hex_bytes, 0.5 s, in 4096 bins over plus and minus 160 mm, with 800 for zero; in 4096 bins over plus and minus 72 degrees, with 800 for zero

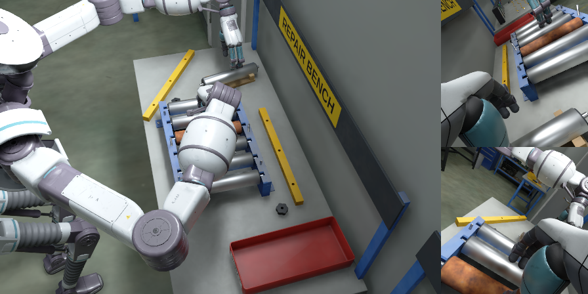R -49 1064 1016, -3 99 12, -23 -12 97, 50, tips 21 23 153, 34 93 154, 9 93 155. L 33 1097 1357, 0 100 0, -42 0 91, 66, tips 21 -15 153, 34 -101 154, 9 -101 154. Base. Camera 1224, 0 77 64, 100 1 0

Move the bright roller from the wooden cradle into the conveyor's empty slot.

8007A6B677FF7FD80D9498008008008008008008008008007EA83AB4F8067F280E71E800800800800800800800800800800800800
